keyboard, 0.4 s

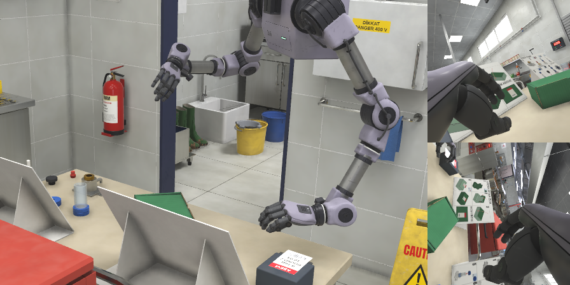R -169 475 1995, -51 74 -43, 33 -29 -90, 49, tips 15 15 124, 23 79 126, 5 79 125, -14 80 122, -35 80 109. L 187 749 1572, -75 65 9, 64 70 31, 31, tips 15 -24 124, 23 -70 125, 5 -70 125, -13 -71 122, -33 -72 110. Base. Camera 857, 1 30 95, 100 -4 0

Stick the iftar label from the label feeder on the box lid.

R> r1 x1 L> d37 f4 s25 k5 q15 j1
